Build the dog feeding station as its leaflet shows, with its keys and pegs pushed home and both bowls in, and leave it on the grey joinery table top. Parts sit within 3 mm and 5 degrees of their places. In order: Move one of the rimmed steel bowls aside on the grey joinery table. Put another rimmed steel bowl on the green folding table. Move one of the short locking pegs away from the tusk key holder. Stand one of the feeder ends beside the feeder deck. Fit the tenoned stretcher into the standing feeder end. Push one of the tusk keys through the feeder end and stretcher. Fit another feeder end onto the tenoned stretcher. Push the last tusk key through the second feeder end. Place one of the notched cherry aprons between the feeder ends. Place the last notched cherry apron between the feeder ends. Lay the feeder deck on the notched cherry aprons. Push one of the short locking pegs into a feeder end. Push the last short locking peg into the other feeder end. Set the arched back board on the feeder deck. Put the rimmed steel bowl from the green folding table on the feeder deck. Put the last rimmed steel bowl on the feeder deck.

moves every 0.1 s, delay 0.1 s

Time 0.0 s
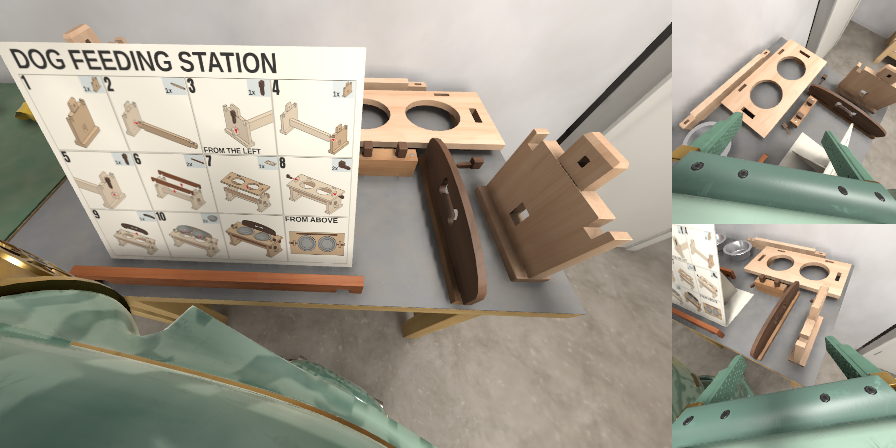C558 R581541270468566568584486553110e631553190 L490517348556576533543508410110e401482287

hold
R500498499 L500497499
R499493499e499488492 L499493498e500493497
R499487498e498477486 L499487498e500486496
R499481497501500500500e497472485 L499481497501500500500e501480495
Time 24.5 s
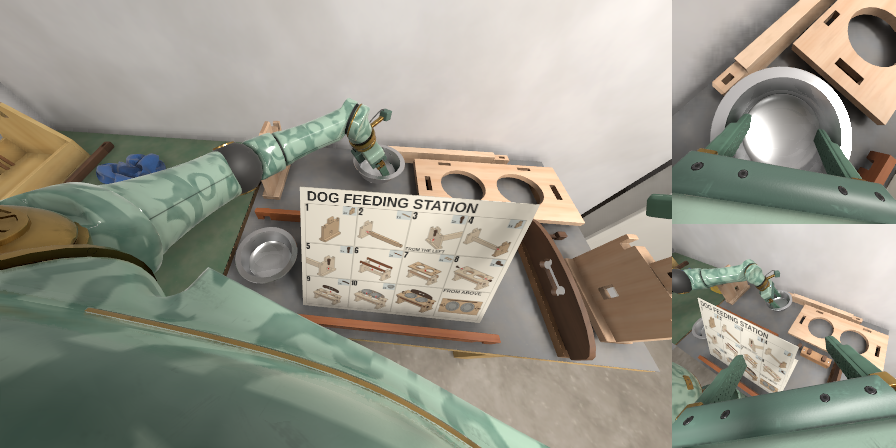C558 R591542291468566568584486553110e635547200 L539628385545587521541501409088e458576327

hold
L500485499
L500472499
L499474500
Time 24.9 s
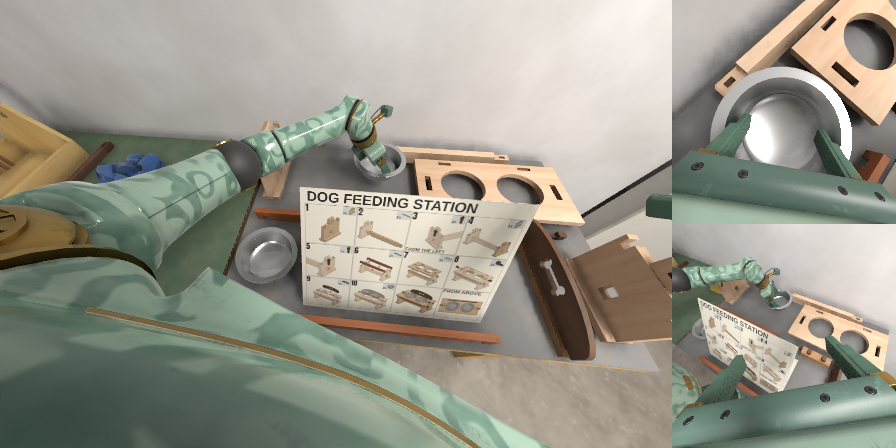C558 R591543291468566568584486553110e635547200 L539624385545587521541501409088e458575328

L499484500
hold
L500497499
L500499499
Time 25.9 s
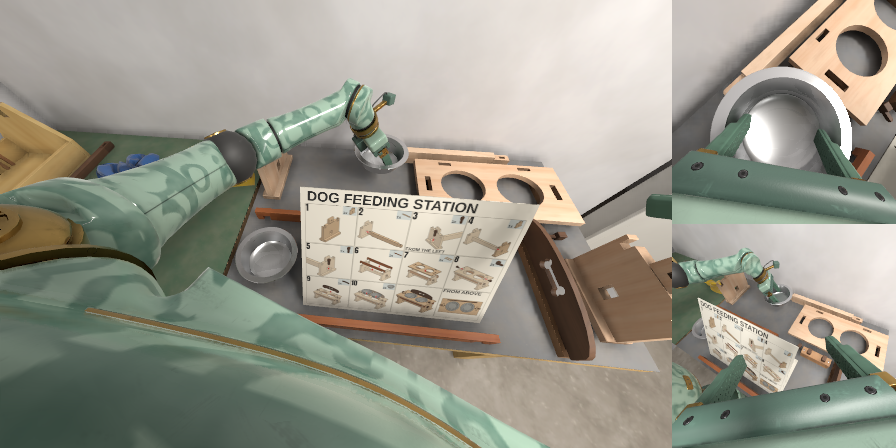C558 R591542291468566568584486552110e635547200 L539618385545587521541501409088e456571330

B501495507
B501494509
B501493510
B502491512
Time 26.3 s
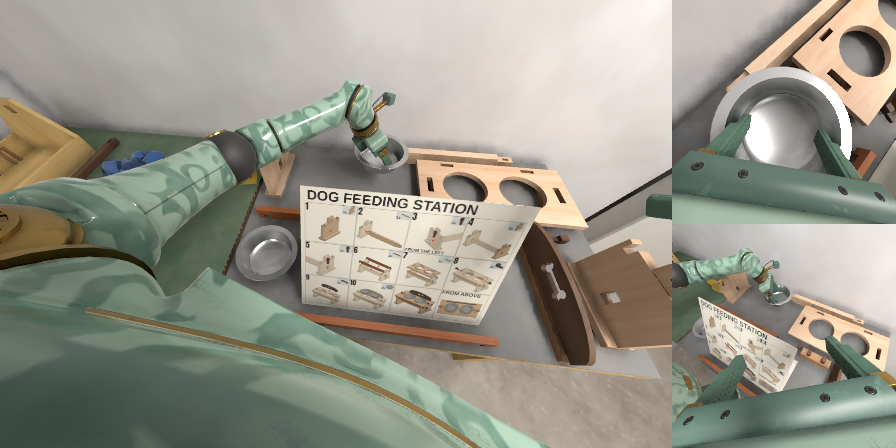C558 R591543291468566568584486552110e635547199 L539618385545587521541501409088e456571330

B502491513
B502491513
B502490514
B502490514
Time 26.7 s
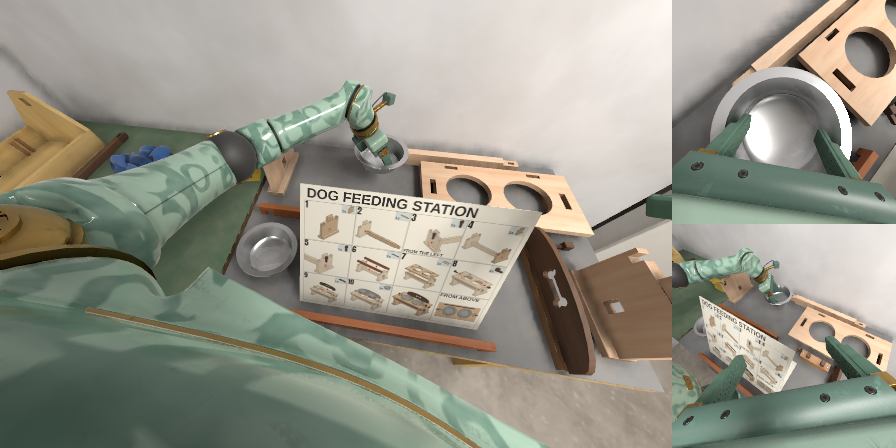C558 R591543291468566568584486553110e635547199 L539618385545587521541501409088e456571330

B501490513
B501491513
B502492512
B502492511
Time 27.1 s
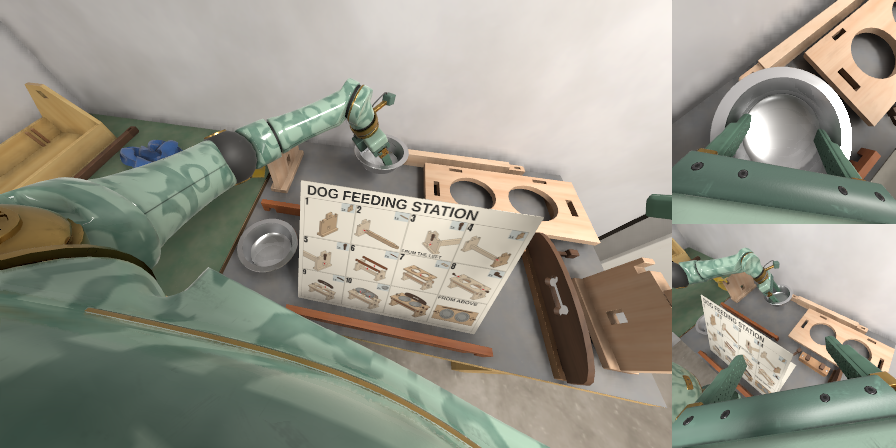C558 R591543291468565569584486553110e635547200 L539618385545587521541501409088e456571330

B501493509
B501495507
B501496506
hold
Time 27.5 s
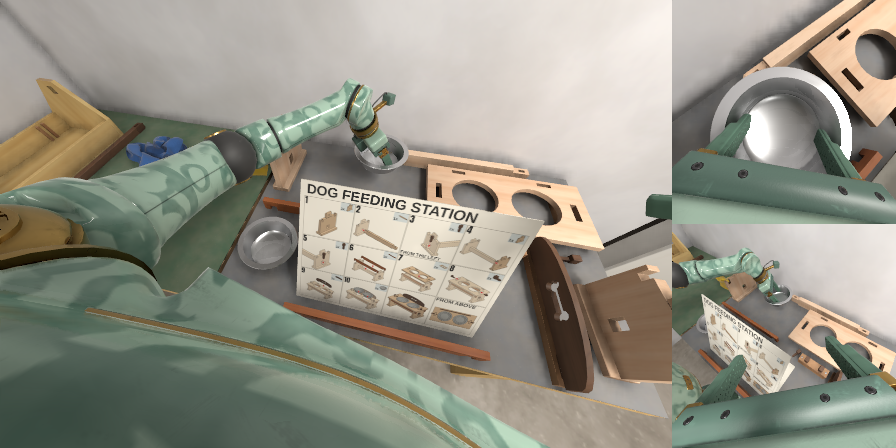C558 R591542291468565569584486553110e635547200 L539618385545587521541501409088e456571330

B500499502
B500499501
B500498503
B501496505
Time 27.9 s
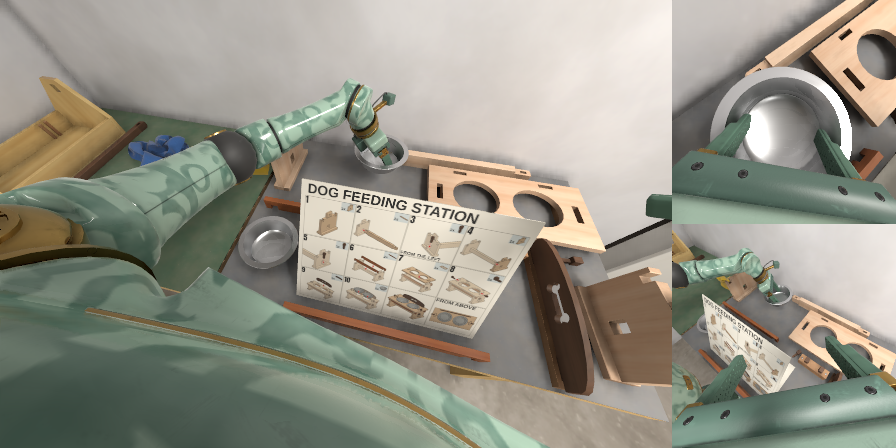C558 R591542291468566568584486553110e635547200 L539618385545587521541501409088e456571330

B501495507
B501494509
B501492510
B502491512
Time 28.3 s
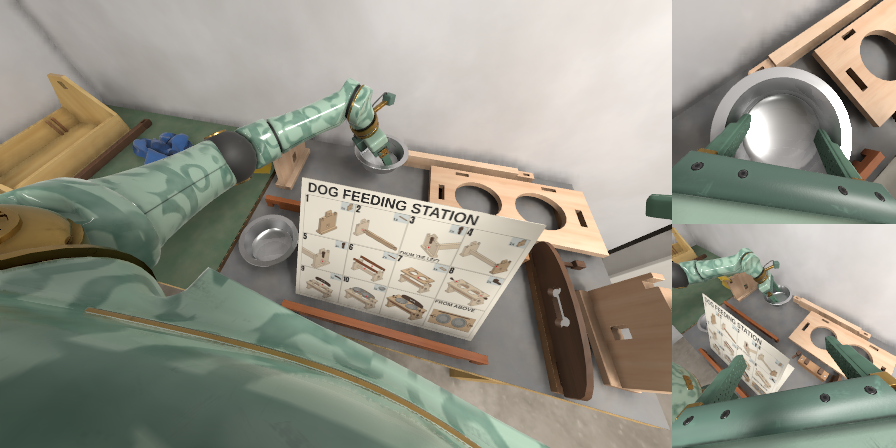C558 R591542291468566568584486552110e636547200 L539618385545587521541500409088e456571330

B502491513
B502491513
B502490514
B501490514
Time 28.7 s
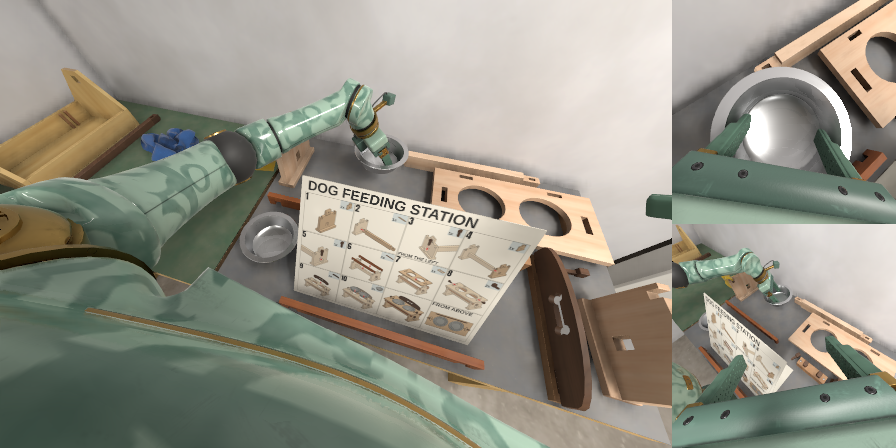C558 R591542291468566568584486553110e635547199 L539618385545587521541501409088e456571330

B501491513
B502491513
L499499500 B502491512
B501492511
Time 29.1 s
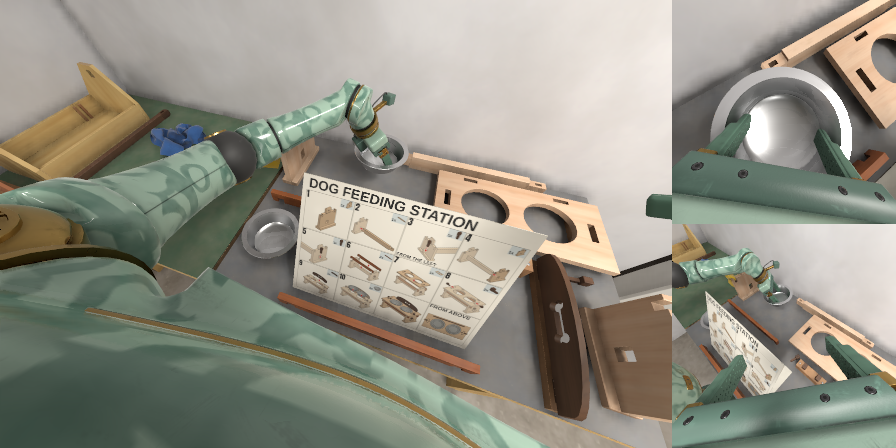C558 R591542291468566569584486553110e635547199 L539618385545587521541501409088e456571330

B501494509
B501495508
B501496505
B501497503
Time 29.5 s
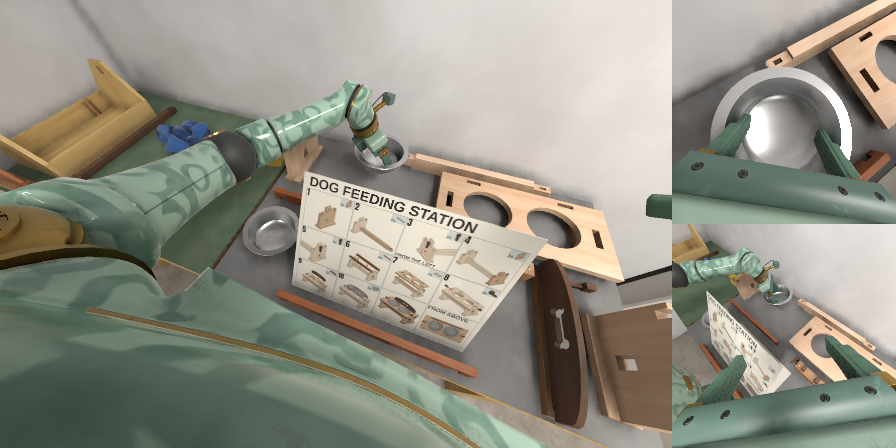C558 R591542291468566569584486553110e635547200 L539618385545587521541501409088e456571330

hold
B500499502
B500497505
B501494508
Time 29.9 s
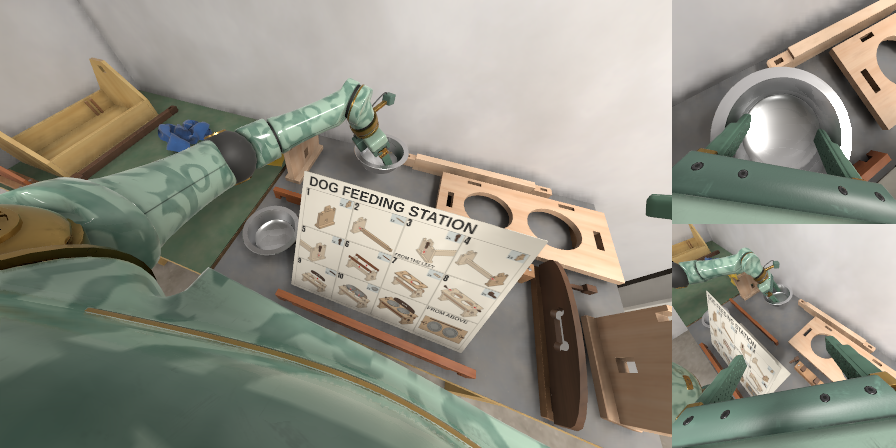C558 R591542291468566568584486553110e635547200 L539618385545587521541501409088e456571330

B501493510
B502492512
B502491513
B501491513
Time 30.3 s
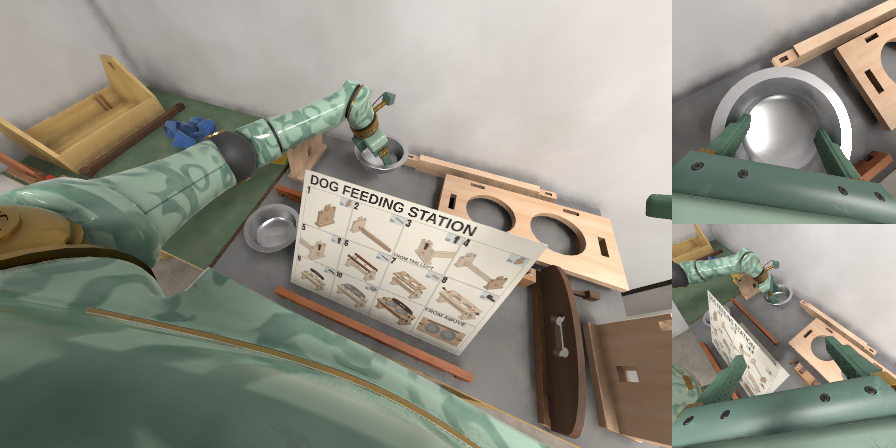C558 R591542291468566568584486553110e635547200 L539618385545587521541501409088e456571330

B501491512
B502492510
B501494507
B500497505
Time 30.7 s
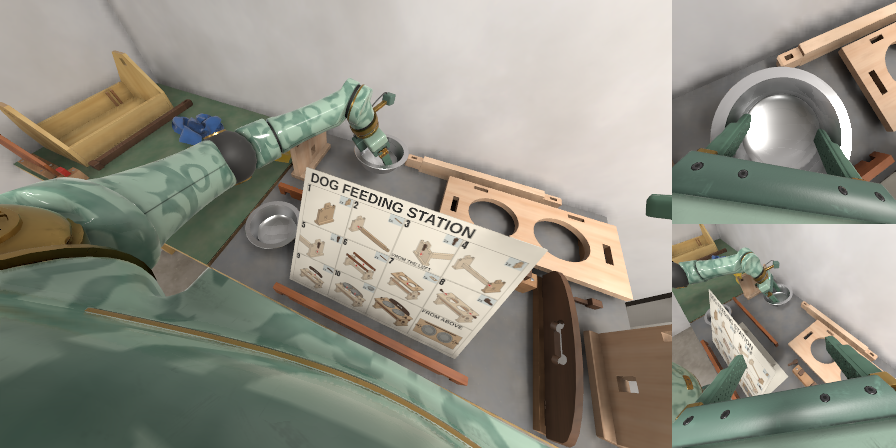C558 R591543291468565569584486552110e635547200 L539618385545587521541501409088e456571330

hold
hold
hold
hold
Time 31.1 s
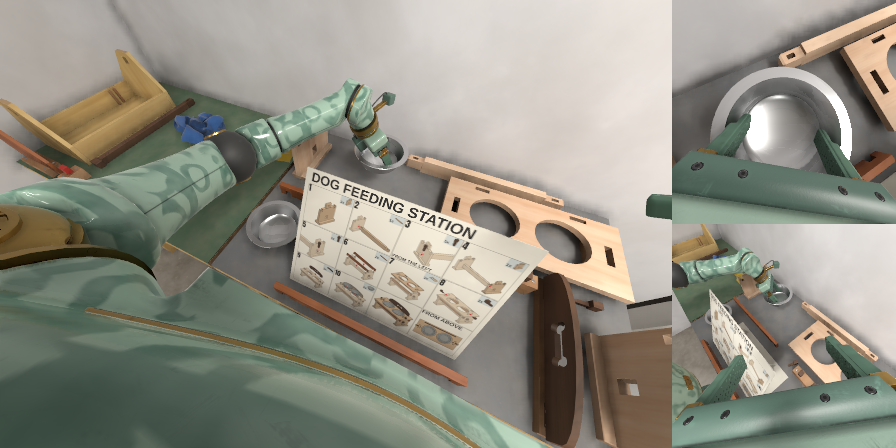C558 R591542291468566569584486552110e635547200 L539618385545587521541501409088e456571330

hold
hold
L487494495500501500500
L474488490500503500500
L462488486500504500500
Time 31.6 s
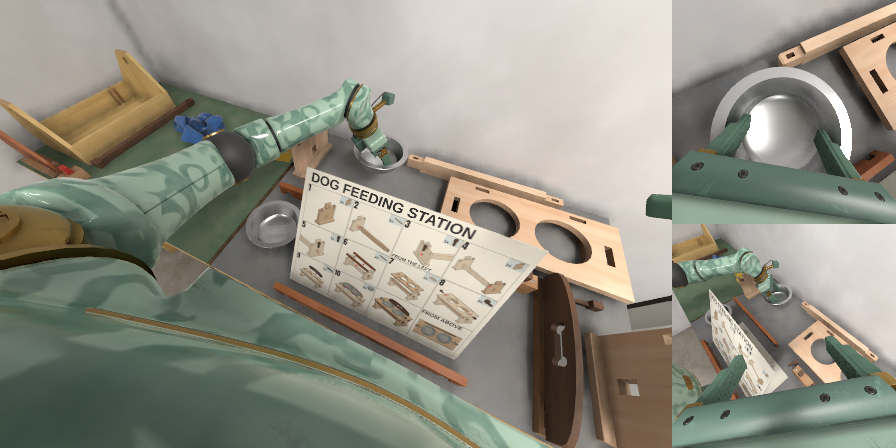C558 R591543291468566568584486553110e635547200 L537617384545587520540501408088e453571330

L454491484500505500500
L451493482499505500500
L451493482499505500500
L452493482500505500500
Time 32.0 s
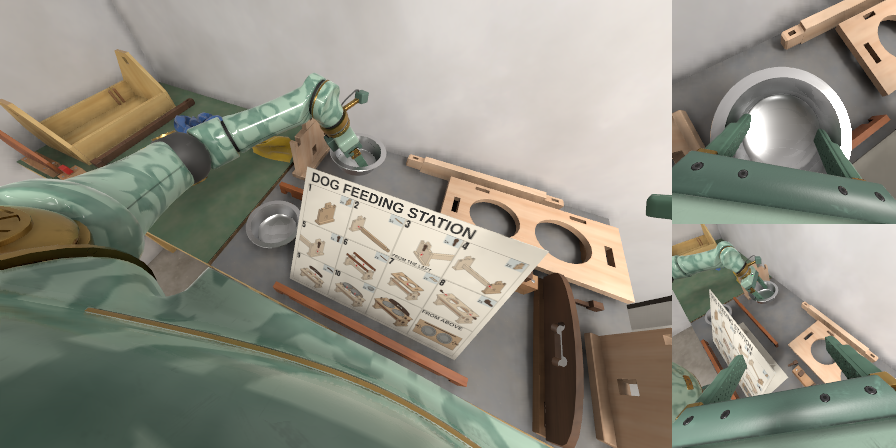C558 R591542291468565569584486553110e635547200 L516613377547587517533501406088e427570327

L451493482500505500500
L450494482499505500500
L451494482499505500500
L451494483499505500500
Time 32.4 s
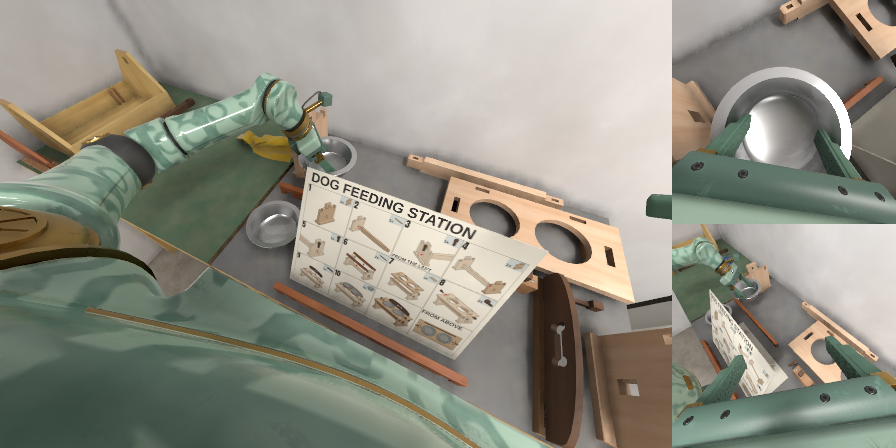C558 R591542291468565569584486553110e635547200 L495610369548587514527501404088e406565319

L451494484499505500500
L449494489500505501500
L448496495500505501500
L449498503499504500500
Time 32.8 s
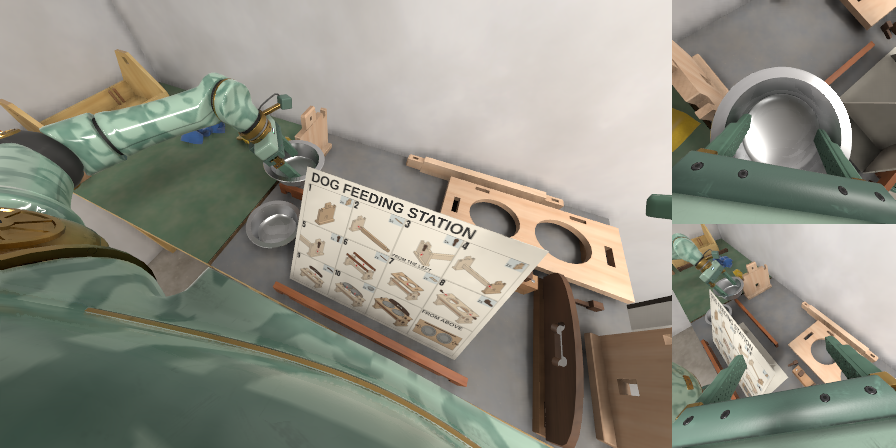C558 R591542291468565569584486553110e635547200 L473608364548587510519501402088e391555309

L450500512499503500500
L454502521500503500500
L458505526500502500500
L460509529500502500500
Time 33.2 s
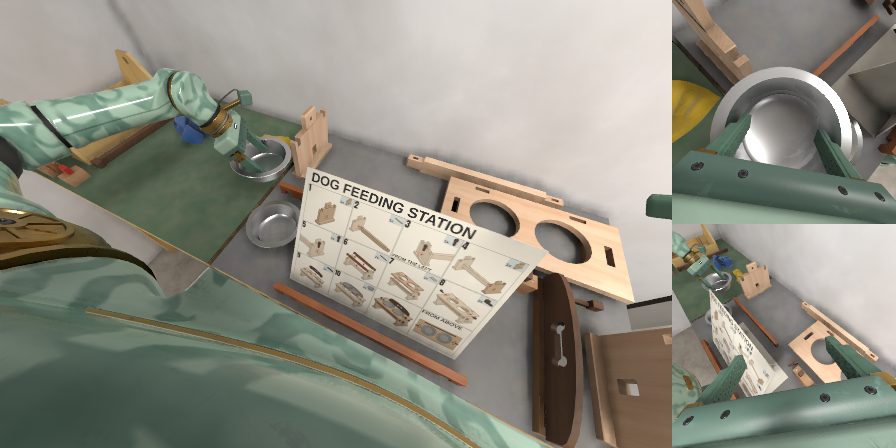C558 R591542291468565569584486553110e635547200 L454608369549587508515500401088e387550306

L461515528500502501500
L462523524500502501500
L465530518500503501500
L471534510500503500500
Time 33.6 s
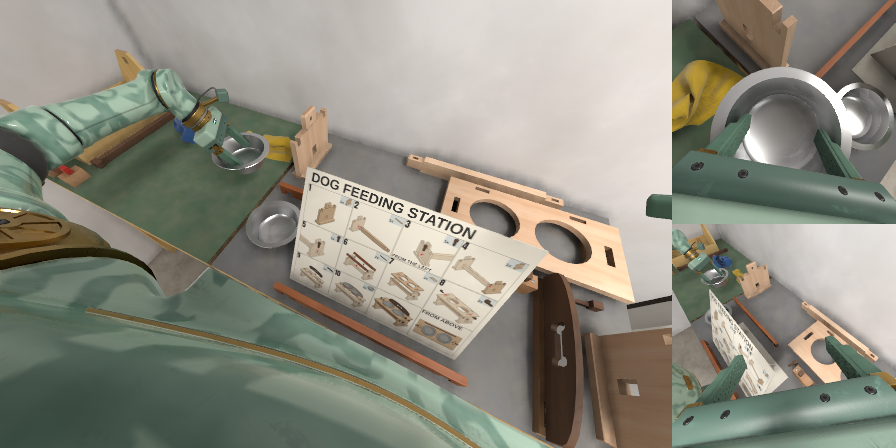C558 R591542291468566569584486552110e635547200 L435617382550587505511500401088e392557310

L477535505501502500500
L483530501501502501500
L489521500
L493513499500501501500
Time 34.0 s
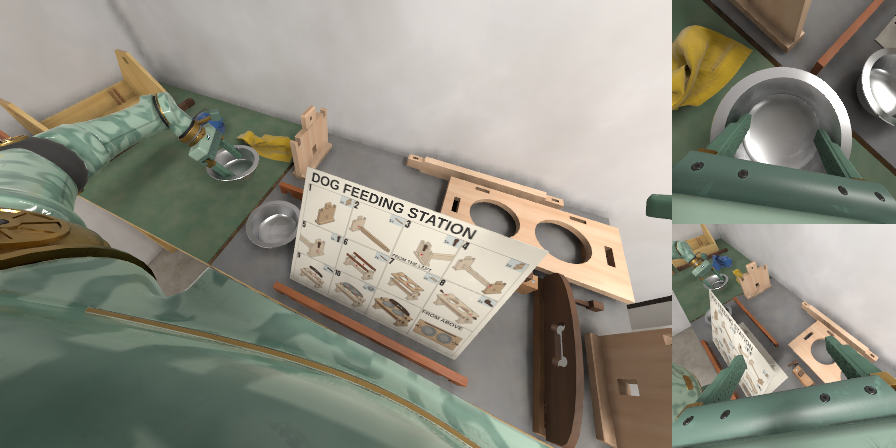C558 R591542291468566569584486552110e635547200 L426629384550586504508500400088e396562312

L496506500
L499502500
hold
hold
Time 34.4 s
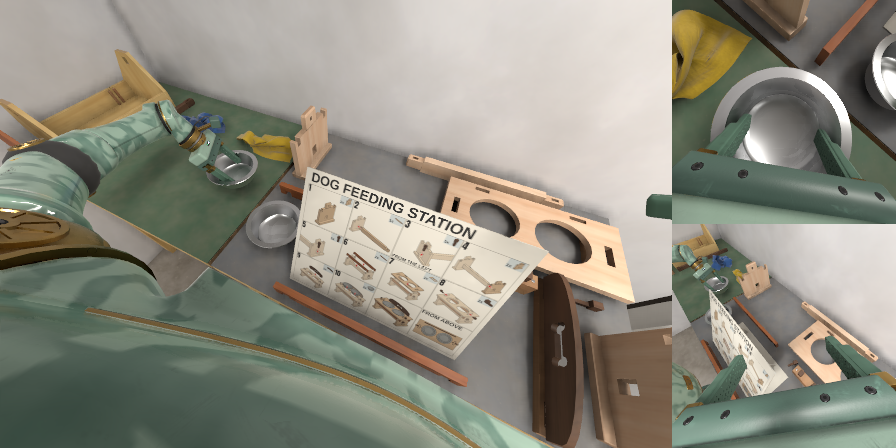C558 R591542291468566569584486552110e635547200 L424633384549587503507500400088e398563313

hold
L500503500
L500508501
L501510502500500499500
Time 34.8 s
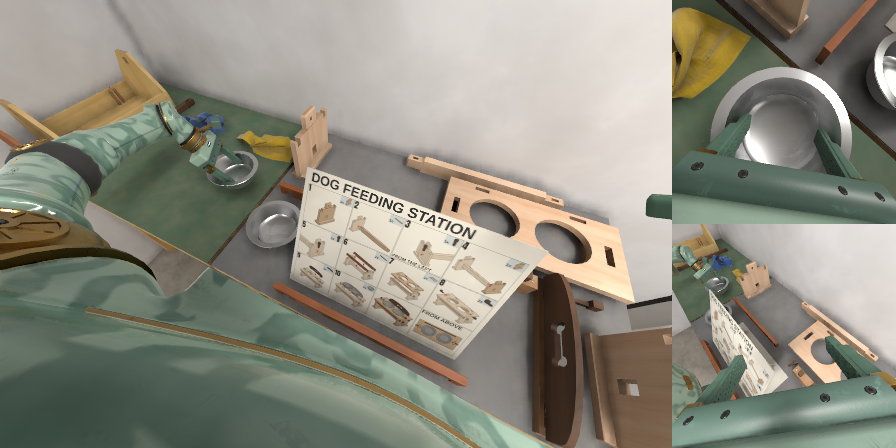C558 R591542291468566569584486553110e635547200 L424635384549587504507500400088e398564313

L500510502
L500509501
L500507500
L500504499
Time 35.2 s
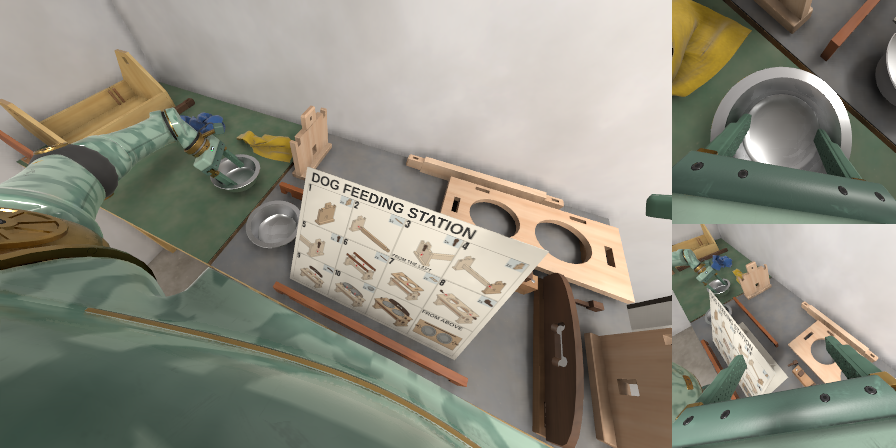C558 R591542291468566568584486552110e635547200 L425639385550586503507500400088e402567315

L500502499
hold
hold
L500499500500500500490
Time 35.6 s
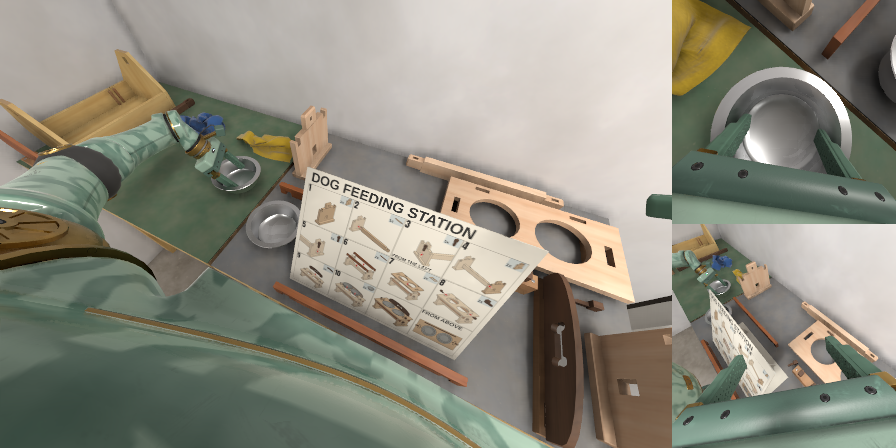C558 R591542291468566569584486552110e635547200 L425640385550587504507500400088e403567315

L499499500500500500490
L500499500500500500490
L500500499500500500496
hold
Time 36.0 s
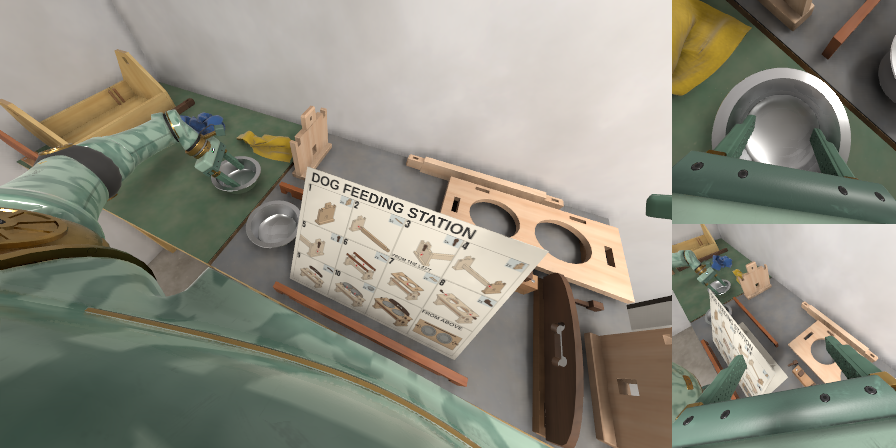C558 R591542291468566569584486552110e635547200 L425640385550587504507500400074e403567315

hold
L500499500
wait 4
R508488497498499499500 L496493499
R516475497496498498500 L492486499
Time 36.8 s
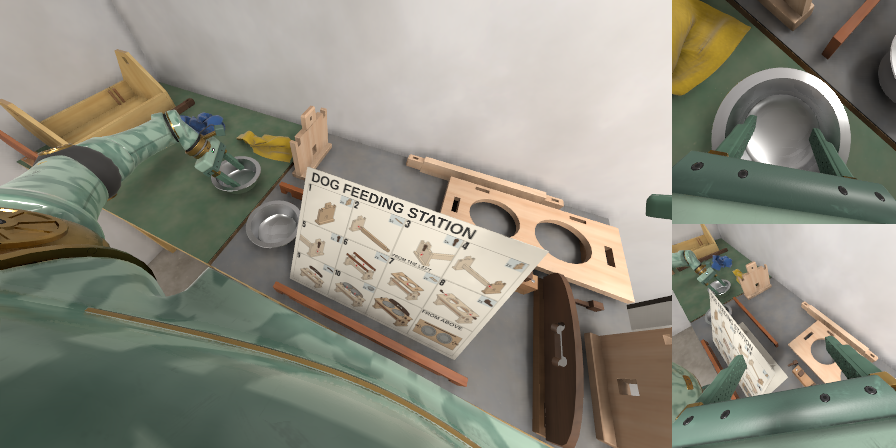C558 R591542291468566568584486553110e635547200 L424640385550587503507500400074e403567315

R513468506492497496500 L489480499
R506466518487496494500 L488478499
R501467525485495492500 L488480500
R498472526485495491494 L490484500
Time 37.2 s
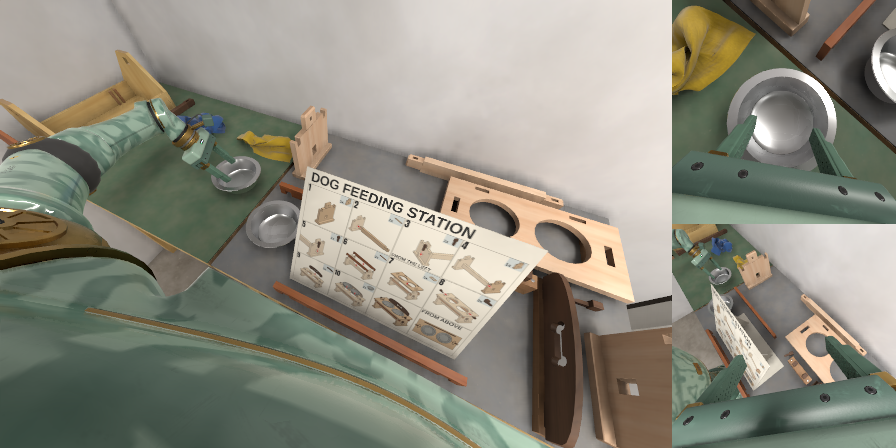C558 R596528296469577556580489559110e636539215 L419631385550587504507500400074e398563314

R498495522487496493500 L494489499
R499521518489496494488 L497493499
R502540513493497496500
R502548508496499498495
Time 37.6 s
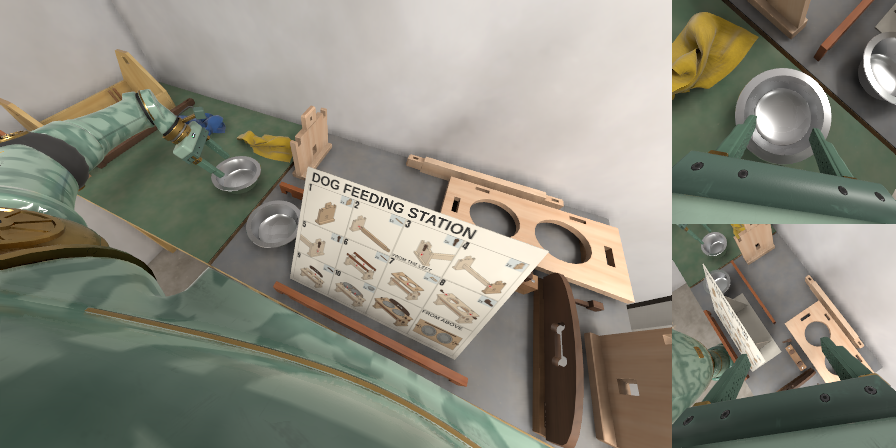C558 R596533305475589537574494567098e631528232 L417627385550587504507500400074e396560313

R501552505497499498500
R501551504498499498494
R501551505498499499500
R501551505497499499494
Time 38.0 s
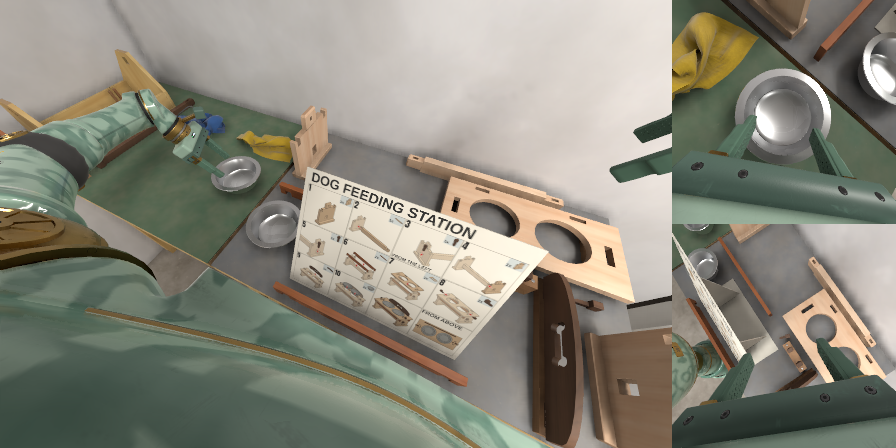C558 R597553308476591533573495568087e632537231 L417627385550587504507500400074e396560313

R501552504497499498500
R501550504497500498495e498525499
R501550504497500499500
R501551505497499499494
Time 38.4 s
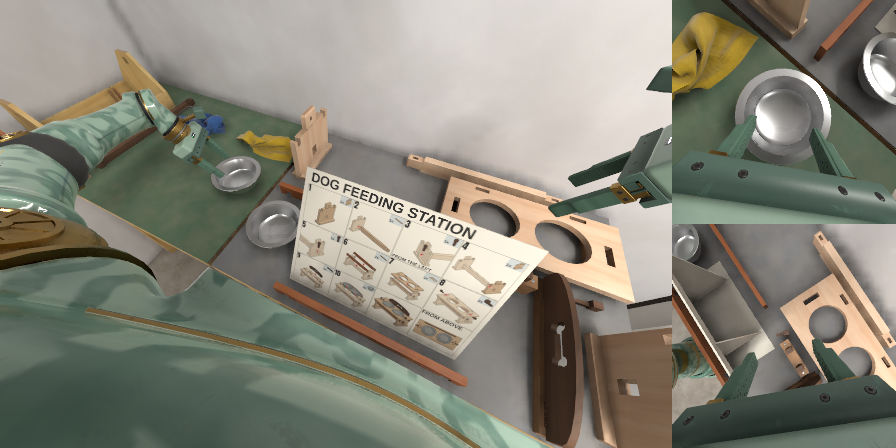C558 R597576310478593528573497569076e632547230 L417627385550587504507500400074e396560313

R502552505497499498500
R501551505497499498494
R501550505498499498500
R500551504498499499496
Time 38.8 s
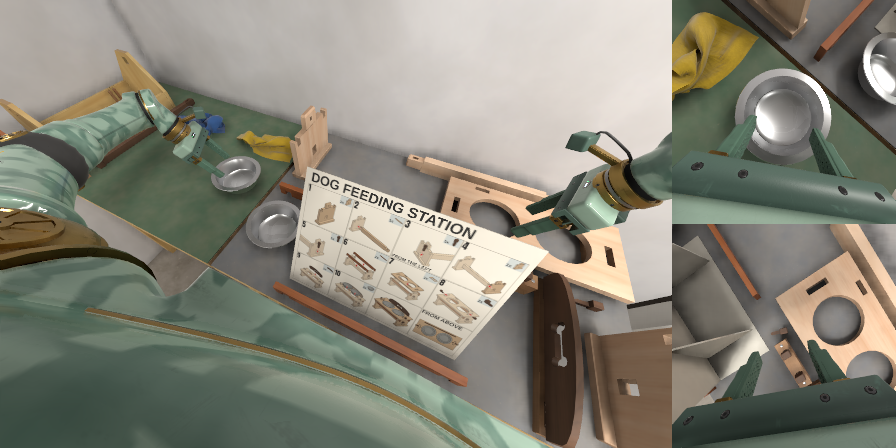C558 R598599312480595523571498570064e630557231 L417627385550587504507500400074e396560313

R497551501498499499500
R494549497497499498500
R489542494
R486534491
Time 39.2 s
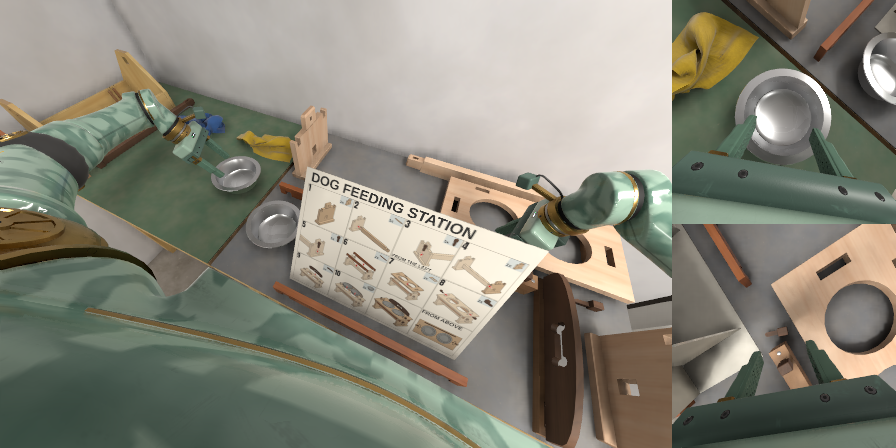C558 R596621312481596518570500571060e626566232 L417627385550587503507500400074e396560313

R489524494500500500500
R494515498
R498508501e496507501
R499504501
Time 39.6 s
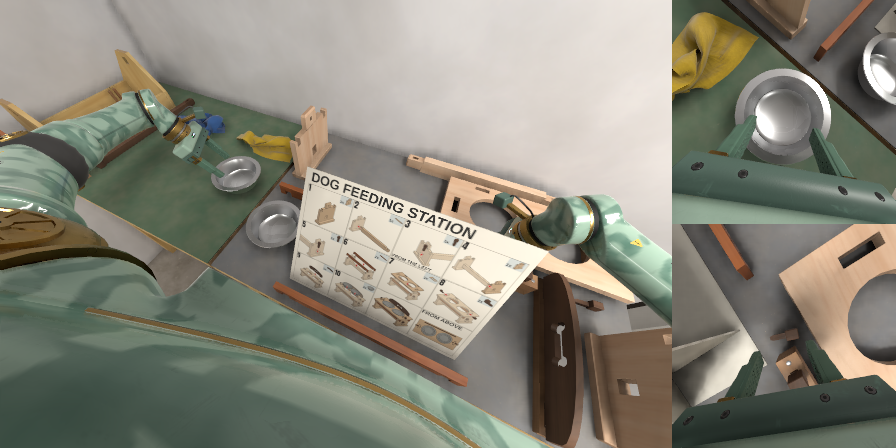C558 R592631311481597518570500571060e624572232 L417627385550587503507500400074e396560313

hold
R500500500
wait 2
R498507501
R496515503500500499500
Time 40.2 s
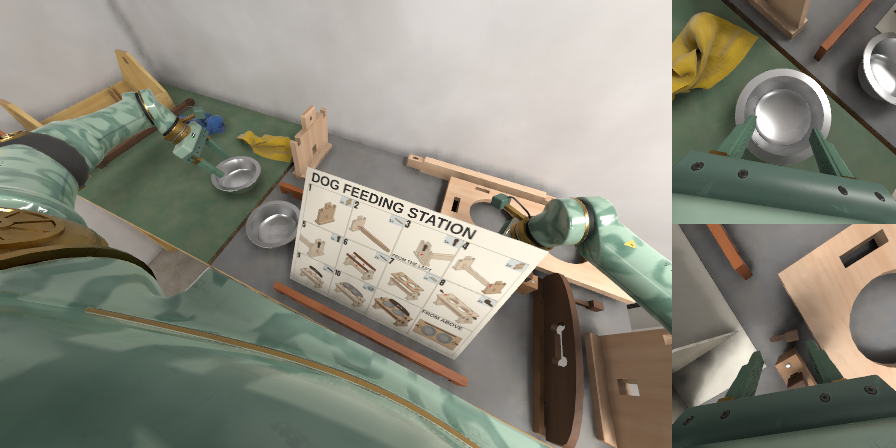C558 R592632311481596518570500571060e623574232 L417627385550587503507500400074e396560313

R495520504
R495520504
R496518503
R497515503
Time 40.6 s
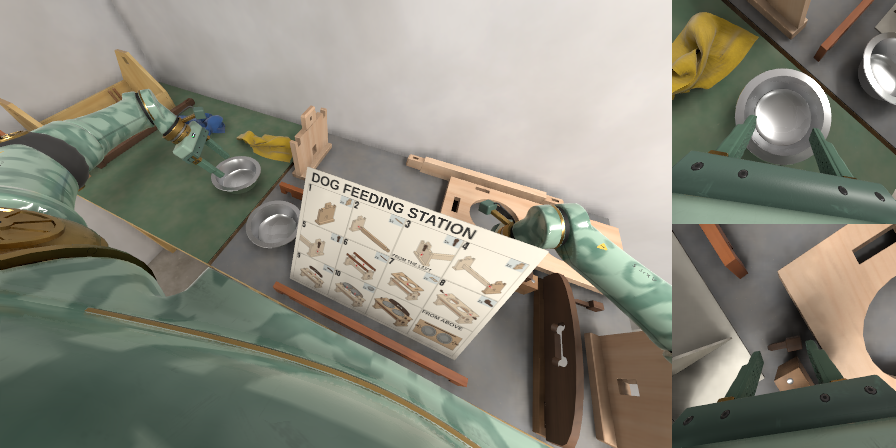C558 R590640312482597518570500571060e620577234 L417627385550587503507500400074e396560313

R498510502
R499506501
hold
R499504500499499501460
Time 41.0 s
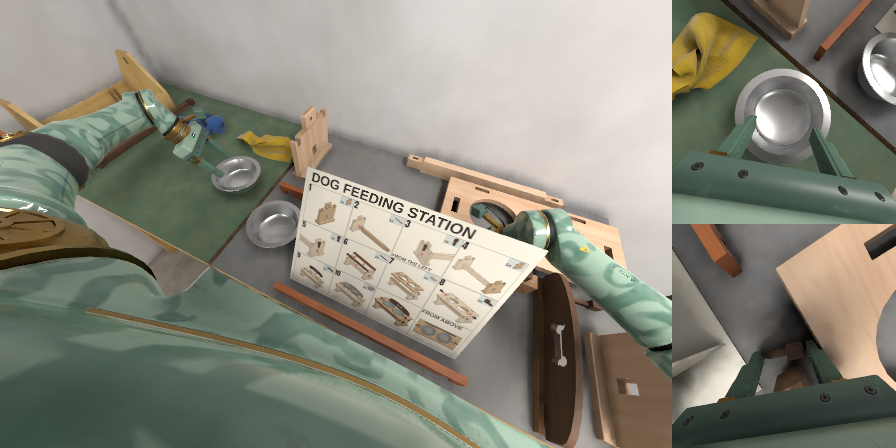C558 R589644314483597519570499571060e619579235 L417627385550586504507500400074e397560313

R499504500499499501460
R499504500499500501460
R499503500499500500490
R499502500499500500490
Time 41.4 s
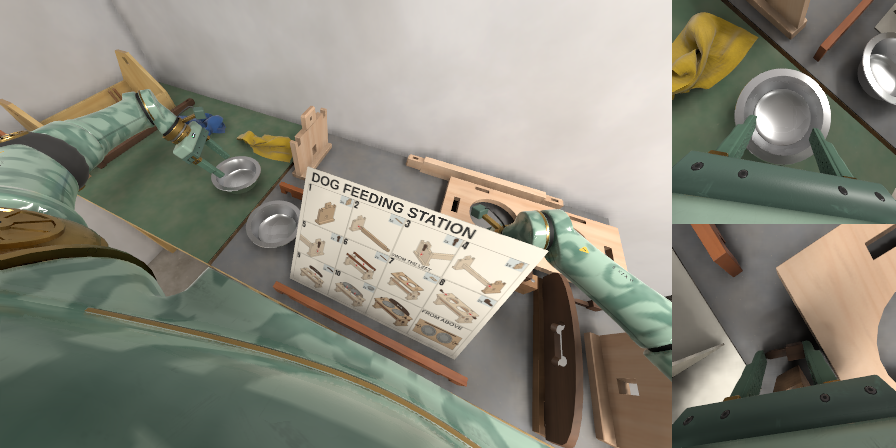C558 R589644314482597519570499572051e619579235 L417627385550587504507500400074e397560313

R499498500500500500490
R499493500
R500486500
R500482499
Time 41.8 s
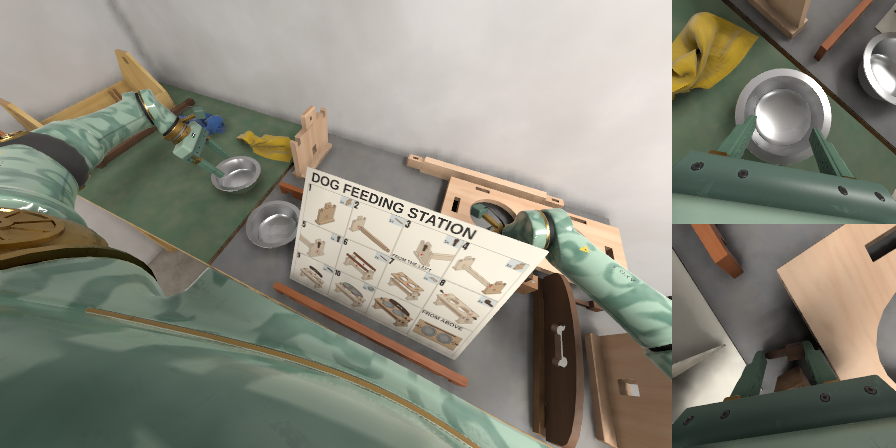C558 R589643314482597519570499572051e619578235 L417627385550587503507500400074e396560313

R501483499
R501486499
R500491500
R500495500
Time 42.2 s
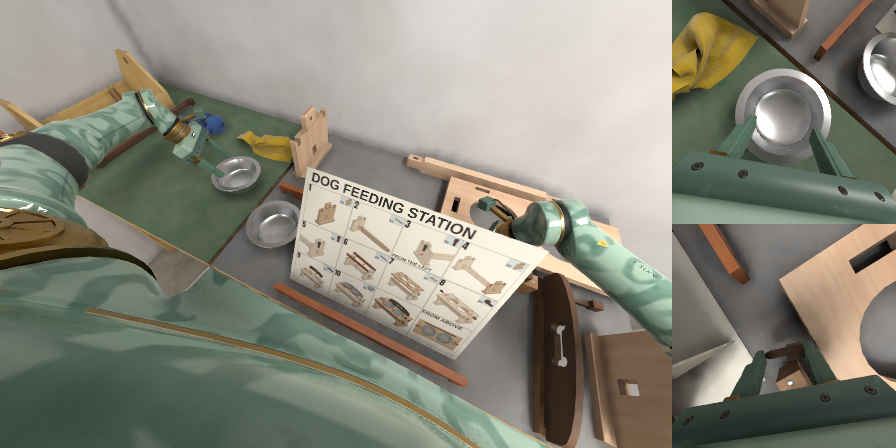C558 R589636313482597519570499572051e621575235 L417627385550587504507500400074e396560313

hold
hold
hold
R502485497
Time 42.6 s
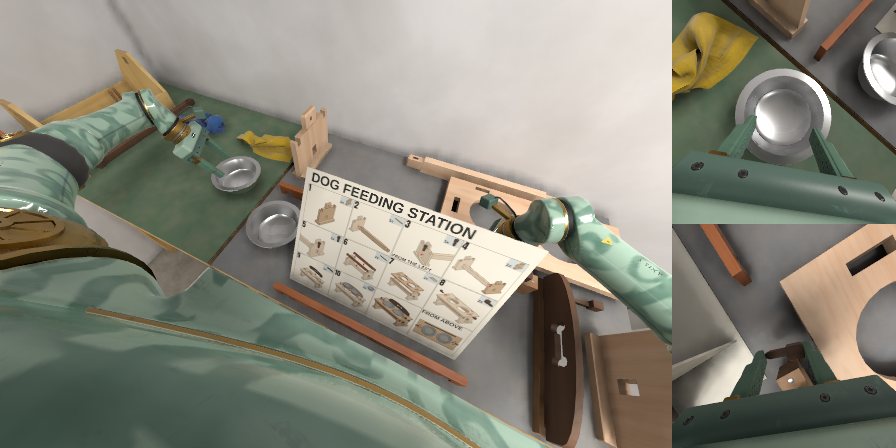C558 R589635314482597519570499572051e621575235 L417627385550587503507500400074e396560313

R507472492
R516470481
R524476471
R527487464 L500499499
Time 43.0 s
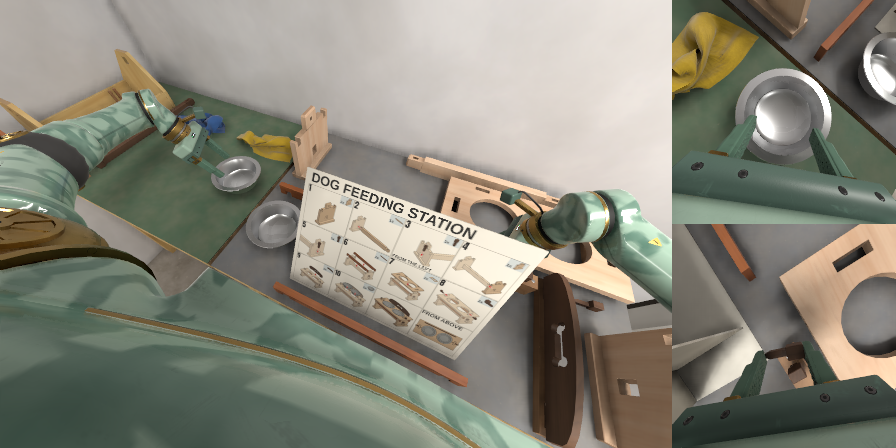C558 R594625308483597519570498571051e626570230 L417627385550586503507500400074e397560313

R527497460
R519509459
R511518458
R503525462
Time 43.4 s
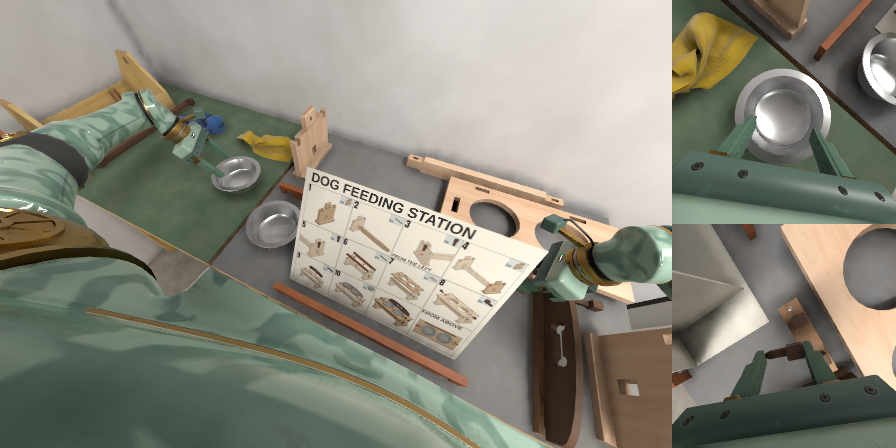C558 R604625290482597519570499572051e631564213 L417627385550586503507500400074e396560313

R497527469
R497524480499501500500
R498518488
R500511495500500500500
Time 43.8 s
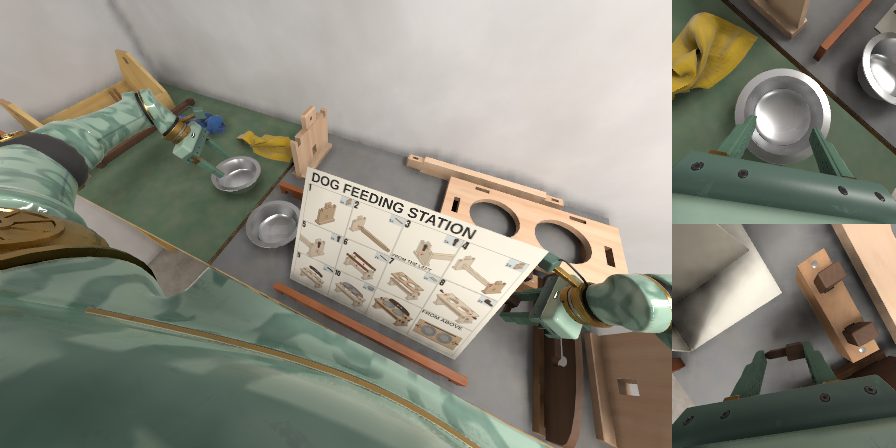C558 R603636279482597518570499571051e631564202 L417627385550586504507500400074e396560313

R500507498
hold
hold
hold
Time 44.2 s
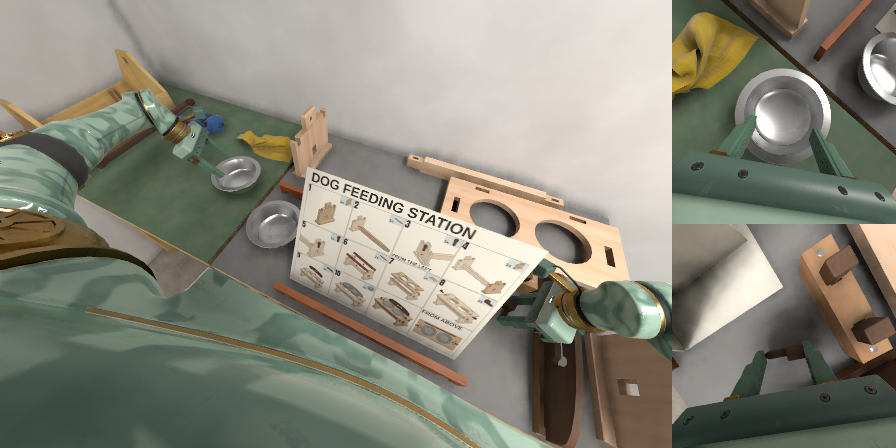C558 R603639278482597518570499571051e631565201 L417627385550587504507500400074e396560313

R499506500501500501500
R499512499502500501500
R500512499502500500500
R500510500
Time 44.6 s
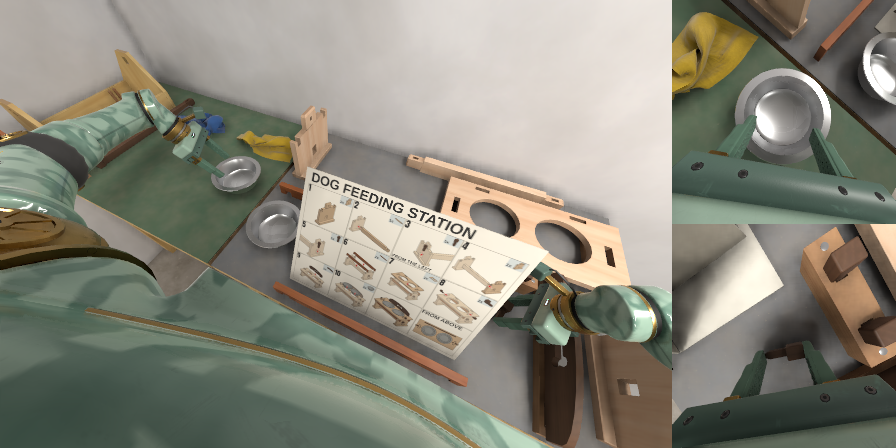C558 R603642278481596520570499571051e631566200 L417627385550587503507500400074e396560313

R499507500
R500504500500500500523
hold
hold
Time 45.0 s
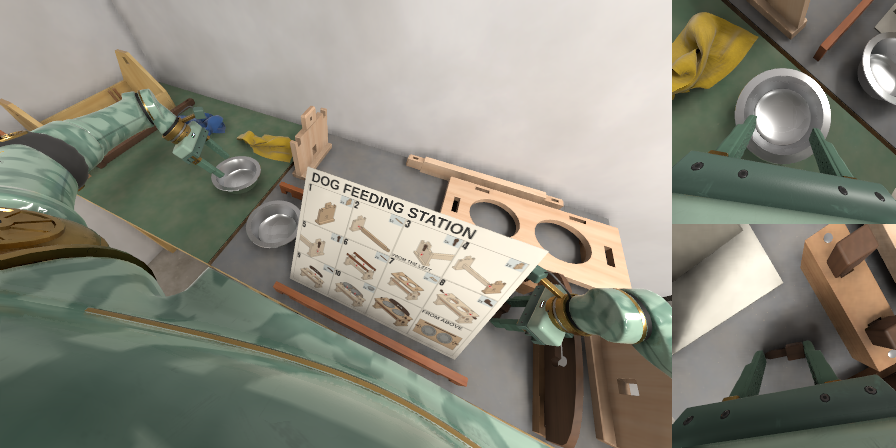C558 R603645278482596520570498571068e630568201 L417627385550586504507500400074e396560313

hold
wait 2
R501492498 L512492504499495501497
R503484496 L526484509498489502495
R505478495 L534478512498485503500
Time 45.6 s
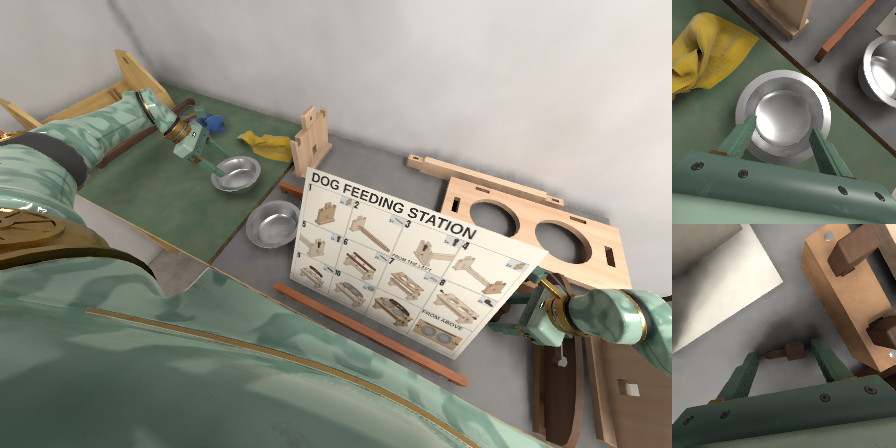C558 R603644278482596520570498571074e630567200 L419626385550587504510499401073e396559313

R505475494 L537475513498483504497
R504477495 L539474514498482504500
R504483496 L540475514498482503497
R502489497 L540475513497482503500
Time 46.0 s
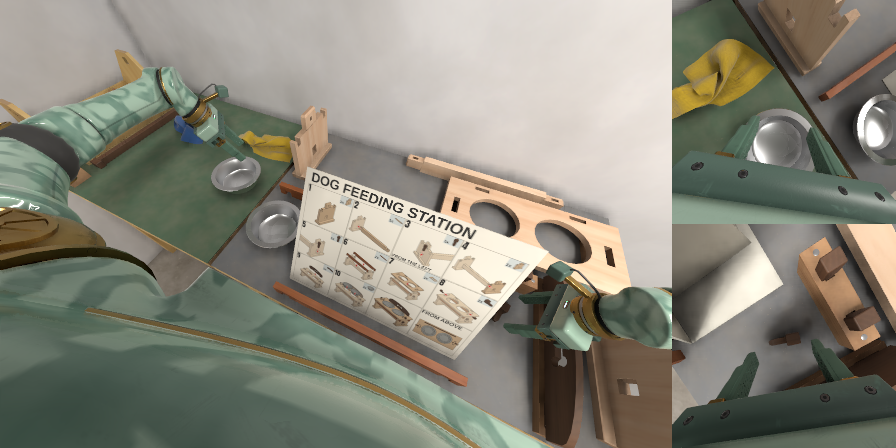C558 R605634276482596521570498571074e632561197 L435615391542590513534497406066e396557314

R501494498 L538475513497482504497
L538475514498481504500
R500499500 L538475513498481503500
L538475512497482503500
